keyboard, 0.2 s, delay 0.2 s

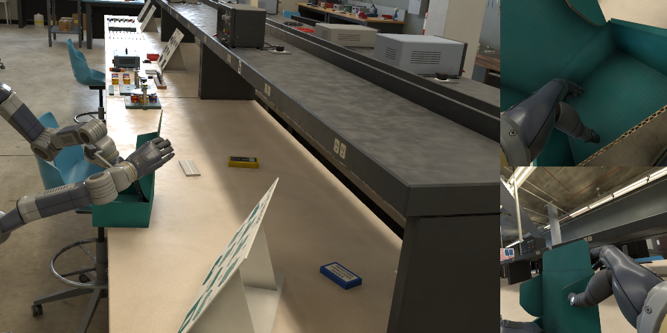R -244 521 1543, 11 28 95, 71 -69 12, 68, tips 19 3 123, 21 86 125, 4 86 125, -12 86 121, -27 88 109. L -346 723 1660, -4 100 1, -100 -4 3, 94, tips 15 8 124, 21 -101 126, 4 -101 125, -12 -101 121, -28 -99 105. Base. Camera 1623, 2 33 94, 100 -7 0

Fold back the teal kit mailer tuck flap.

R> r3 l3 x14 thumb -1 5 1 index 0 -4 0 middle 0 -2 0 ring 0 -3 0 little 0 -3 0
